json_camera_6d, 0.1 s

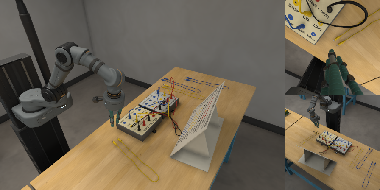R -154 143 1043, -11 74 67, 71 53 -47, 24. Base. Camera 832, -5 -83 -56
{"arm": {"position": [-0.154, 0.143, 1.043], "rotation": [0.698, -0.423, 0.577, 0.708, 0.528, -0.469], "gripper": 0.024}, "base": [0.000, 0.000, 0.000]}

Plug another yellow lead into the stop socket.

{"arm": {"position": [-0.125, 0.188, 1.041], "rotation": [0.722, -0.412, 0.555, 0.678, 0.580, -0.451], "gripper": 0.024}, "base": [0.000, 0.000, 0.000]}
